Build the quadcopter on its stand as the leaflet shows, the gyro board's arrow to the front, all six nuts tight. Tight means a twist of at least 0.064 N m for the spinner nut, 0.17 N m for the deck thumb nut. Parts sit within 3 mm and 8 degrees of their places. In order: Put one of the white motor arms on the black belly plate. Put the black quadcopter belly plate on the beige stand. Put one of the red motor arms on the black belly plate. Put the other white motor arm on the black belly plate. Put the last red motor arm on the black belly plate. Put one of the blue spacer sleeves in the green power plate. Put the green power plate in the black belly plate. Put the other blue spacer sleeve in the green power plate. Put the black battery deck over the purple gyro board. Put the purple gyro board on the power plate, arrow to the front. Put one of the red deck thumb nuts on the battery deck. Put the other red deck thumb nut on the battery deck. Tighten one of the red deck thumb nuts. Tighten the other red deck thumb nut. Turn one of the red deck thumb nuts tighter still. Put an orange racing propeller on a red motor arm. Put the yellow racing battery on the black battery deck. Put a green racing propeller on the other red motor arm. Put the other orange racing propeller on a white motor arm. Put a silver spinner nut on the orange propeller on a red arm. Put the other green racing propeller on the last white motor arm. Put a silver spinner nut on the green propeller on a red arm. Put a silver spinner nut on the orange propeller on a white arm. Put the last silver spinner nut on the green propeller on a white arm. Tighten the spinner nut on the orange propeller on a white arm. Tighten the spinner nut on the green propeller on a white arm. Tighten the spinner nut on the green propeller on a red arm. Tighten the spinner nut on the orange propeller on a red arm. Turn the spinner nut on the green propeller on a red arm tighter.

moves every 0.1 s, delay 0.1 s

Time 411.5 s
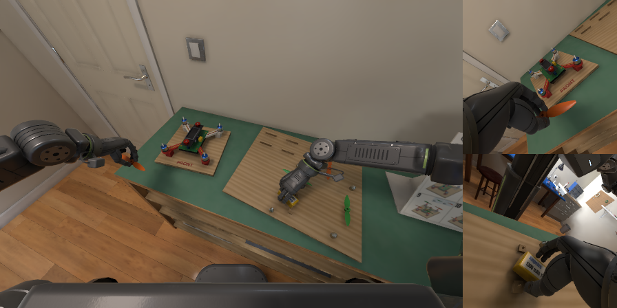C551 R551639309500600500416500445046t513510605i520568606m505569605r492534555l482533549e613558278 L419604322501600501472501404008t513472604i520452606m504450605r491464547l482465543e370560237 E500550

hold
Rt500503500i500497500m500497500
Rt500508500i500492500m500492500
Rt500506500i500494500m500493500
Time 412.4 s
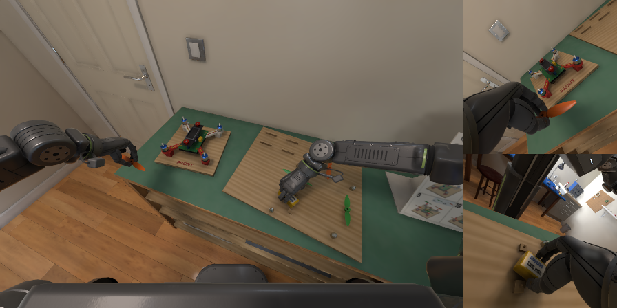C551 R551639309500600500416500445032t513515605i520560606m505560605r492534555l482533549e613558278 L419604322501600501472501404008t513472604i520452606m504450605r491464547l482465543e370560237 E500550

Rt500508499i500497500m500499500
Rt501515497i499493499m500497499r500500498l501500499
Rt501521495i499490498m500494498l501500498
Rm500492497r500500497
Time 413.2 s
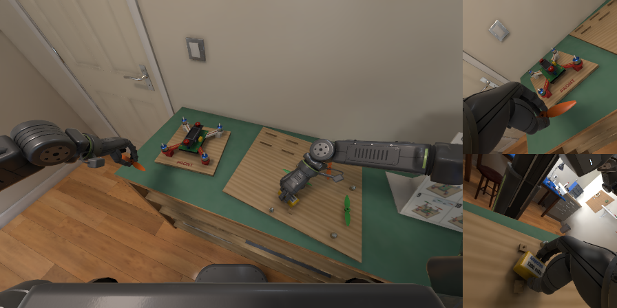C551 R551638309500600500417500445029t512518604i520559605m506560605r492534551l482533546e614558277 L419604322501600501472501404008t513472604i520452606m504450605r491464547l482465543e369560237 E500550

R500474499t502519495r500500498l500501498
R500463499
R500453499e505484491
R500447499m499491497r500501498l500501498e504480491
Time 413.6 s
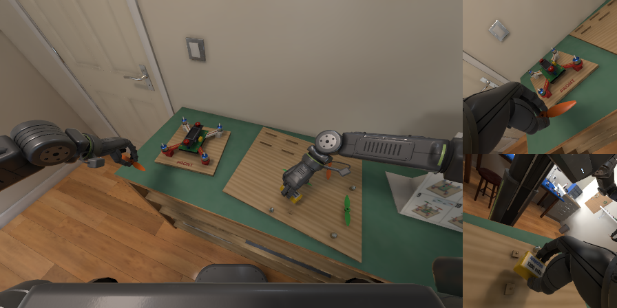C551 R551624309500600500416500445029t512518604i520559605m506560605r492534549l482534544e616554274 L419605322501600501472501404008t513472604i520452606m504450605r491464547l482465543e369560237 E500550

R500447499
R501456499
R501467499
R500481499t503519496r500501499
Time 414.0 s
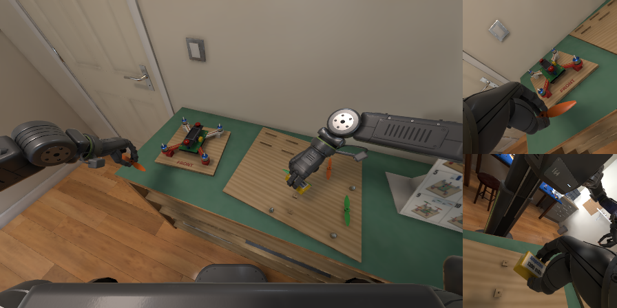C551 R551610309500600501416500445029t512518604i520559605m505560605r492535548l482535543e618549271 L419605322501600501472501404008t513472604i520452606m504450605r491464547l482465543e370560238 E500550

hold
R500497499 Lt501489497i499508497
hold
hold
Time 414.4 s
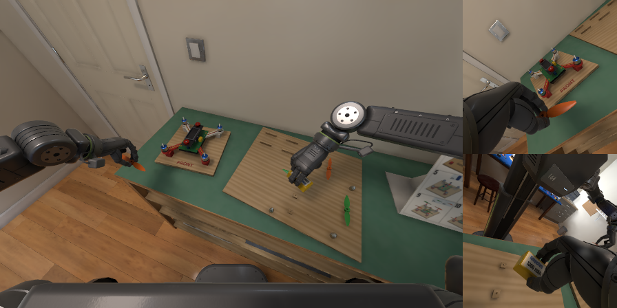C551 R551608309500600500416500445029t513518605i520559605m505559605r492535547l482535543e618548271 L419605322501600501472501404008t512472605i520452606m504450605r491464547l482465543e369560237 E500550

B502504504
B507515517
B513529533
B517539544
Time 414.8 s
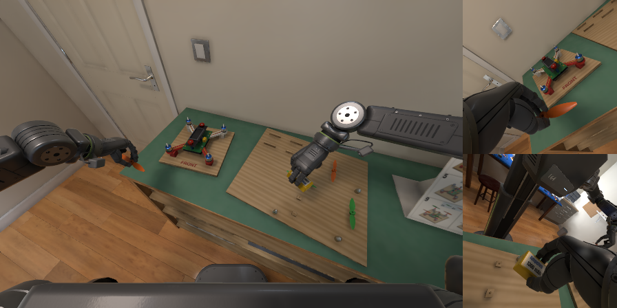C550 R550609309499600500416499445029t513517605i520559605m505559605r492535547l482535543e614548272 L418604323500600501472501404008t512473605i520453605m504450605r491464547l482465543e366560239 E500550

B518542547
B516537541
B511525527
L507495494500500501500
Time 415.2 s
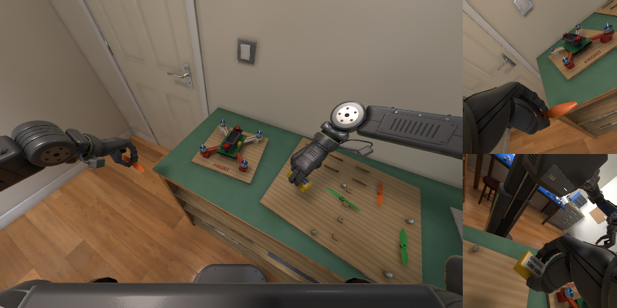C551 R552608308501600500417501445029t513518605i520559605m505559605r492535547l482535543e621548269 L420606322502600500472501404008t512473605i520453605m504450605r491464547l482465543e373560236 E500550

hold
hold
hold
hold
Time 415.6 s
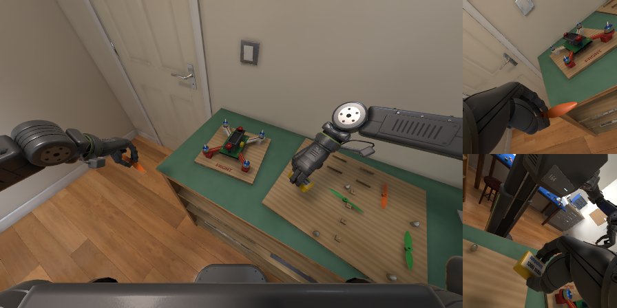C550 R551608309500600500416500445029t513518605i520559605m505559605r492535547l482535543e616548271 L418604322500600500472500404008t512473605i520453605m504450605r491464547l482465543e368560238 E500550

hold
hold
hold
hold
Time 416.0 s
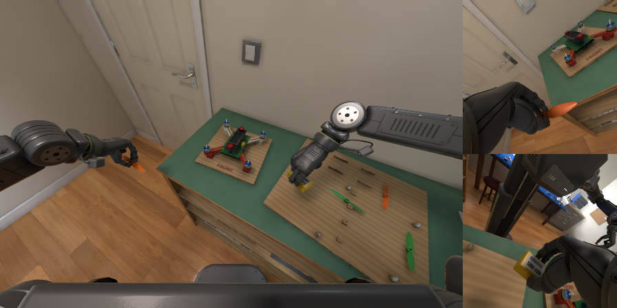C551 R551608309500600500416500445029t513518605i520559605m505559605r492535547l482535543e618548271 L419605322501600500472500404008t512473605i520453605m504450605r491464547l482465543e370560237 E500550

hold
Rt501520495r499501500
hold
hold
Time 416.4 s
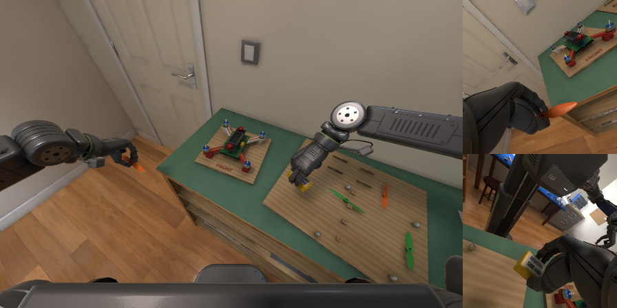C551 R551608309500600500416500445029t513518605i520559605m505559605r491536547l482535543e618548271 L419605322501600500472500404008t512473605i520453605m504450605r491464547l482465543e370560237 E500550

R497499503500502500500
R491499510500506500500
R482499522500511500500 Lt502487496
R474499533500516500500
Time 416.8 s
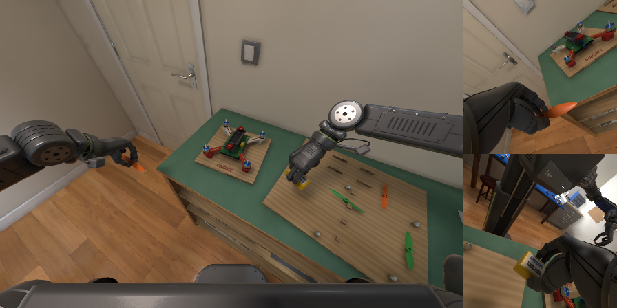C551 R548608312500600500413500450029t513518605i520559605m505559605r491536547l482535543e616548274 L419605322500600500472500404008t512473605i520453605m504450605r491464547l482465543e369560238 E500550

R468499540501519500500
R465499544501521500500e474493531
R463499545501522500500e471492531
R463499545501523501500e469492530
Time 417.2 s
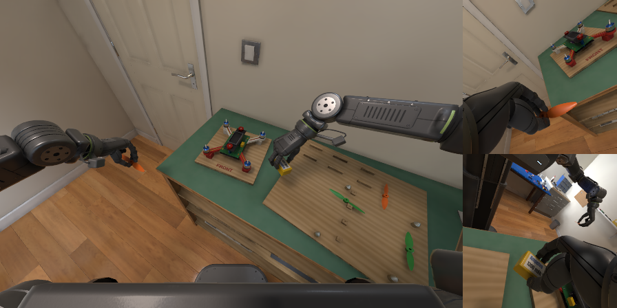C551 R537608327501600499404500472029t513518605i520559605m505559605r491536547l482535543e607546284 L419605322500600500472500404008t512473605i520453605m504450605r491464547l482465543e369560237 E500550

R463499546501523501500
R464499546501523501500
R464499546501523500500
R463499546501523500500
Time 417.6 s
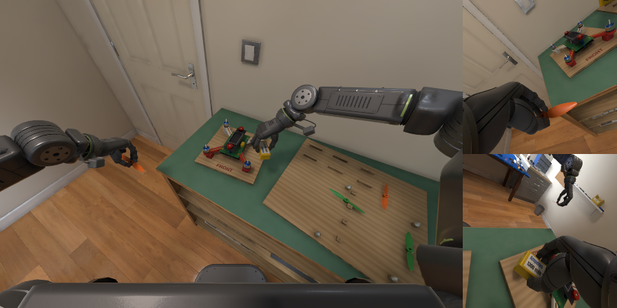C551 R523608345500600499400501502029t513518605i520559605m505559605r491536547l482535543e596544294 L419605322500600500472500404008t512473605i520453605m504450605r491464547l482465543e370560237 E500550

R463499546502523500500e458495524
R463499545502523500500e455496523
R464502544502523500500e453498521
R466505543502522501500e455507519
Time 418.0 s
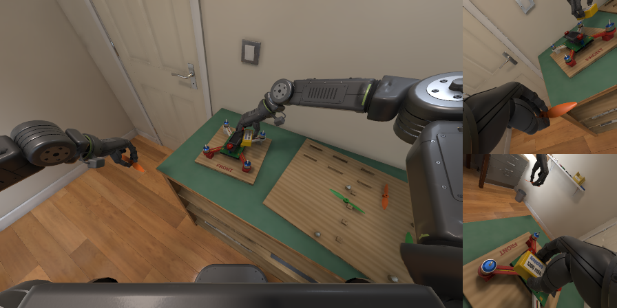C551 R510609361501600499404501529029t513518605i520559605m505559605r491536547l482535543e581543302 L419605322501600500472500404008t512473605i520453605m504450605r491464547l482465543e370560237 E500550

R473511535501517501500e463516515
R482516523501512500500
R491515511
R497510504
